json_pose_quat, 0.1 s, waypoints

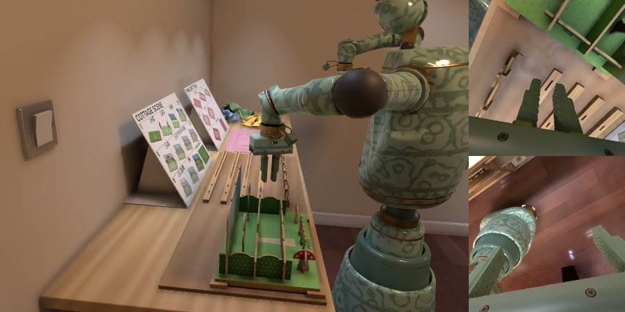R 284 -384 232, -1 0 -100, 0 -100 0, 110. L 382 356 102, -1 1 -100, 80 61 0, 17. Base. Camera 143 1210 461, 35 -88 -32, -92 -39 3
{"right": {"position": [0.284, -0.384, 0.232], "rotation": [0.001, 1.000, -0.002, -0.005], "gripper": 0.110}, "left": {"position": [0.382, 0.356, 0.102], "rotation": [0.005, -0.444, -0.896, -0.004], "gripper": 0.017}, "base": [0.000, 0.000, 0.000]}

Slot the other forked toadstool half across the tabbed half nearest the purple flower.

{"right": {"position": [0.284, -0.383, 0.232], "rotation": [0.001, 1.000, -0.002, 0.002]}, "left": {"position": [0.398, 0.319, 0.102], "rotation": [0.001, -0.513, -0.858, -0.003]}, "base": [0.000, 0.000, -0.001]}
